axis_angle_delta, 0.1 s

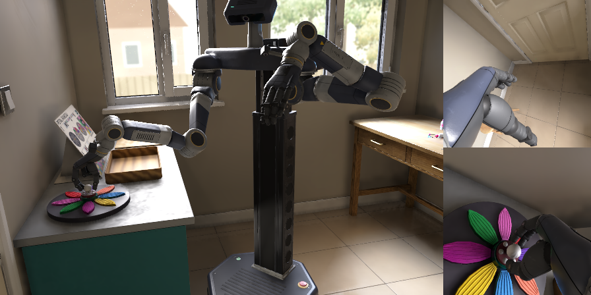R 618 -325 70, -1 0 -100, 50 -86 -1, 32, tips 15 24 124, 24 71 125, 6 70 125, -10 41 60, -22 40 54. L 394 299 343, 0 0 -100, -100 0 0, 96, tips 15 12 123, 21 -106 124, 4 -106 125, -13 -107 122, -28 -104 102. Base. Camera 1259 787 547, -75 -59 -28, -61 79 -4

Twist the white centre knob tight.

right position: 0.0 -0.1 0.0; rotation: -0.01 -0.02 1.00 25.5; gripper: 3.2; thumb: 0.0 0.0 0.0; index: 0.0 0.0 0.0; middle: 0.1 0.1 0.0; ring: 0.0 -0.1 0.3; little: 0.0 0.0 0.3
left position: 0.0 0.0 0.0
base: 0.0 0.0 0.0
